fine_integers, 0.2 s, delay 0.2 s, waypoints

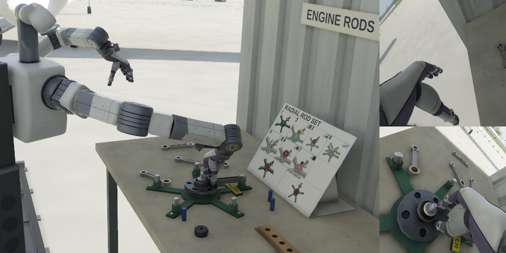R 377 -615 54, -1 2 -100, 44 90 2, 16, tips 14 31 124, 25 61 126, 5 62 125, -10 43 56, -22 42 51. L 483 25 269, 0 0 -100, -100 0 0, 96, tips 15 12 123, 21 -106 124, 4 -106 125, -13 -107 122, -28 -104 102. Base. Camera -850 -1689 796, 68 66 -32, 70 -71 3
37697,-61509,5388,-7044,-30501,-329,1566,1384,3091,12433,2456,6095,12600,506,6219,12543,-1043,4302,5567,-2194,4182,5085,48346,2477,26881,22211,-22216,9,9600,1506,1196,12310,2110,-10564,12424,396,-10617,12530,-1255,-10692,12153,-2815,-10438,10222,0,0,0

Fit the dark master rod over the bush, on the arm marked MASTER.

37541,-61480,4616,-6982,-30473,-286,148,1891,6500,10893,2106,4300,11904,558,4681,11824,-1067,4336,5546,-2151,4177,5081,48369,2443,26889,22212,-22219,0,9600,1502,1196,12309,2112,-10564,12424,395,-10617,12530,-1257,-10691,12154,-2817,-10437,10222,-31,-78,-6
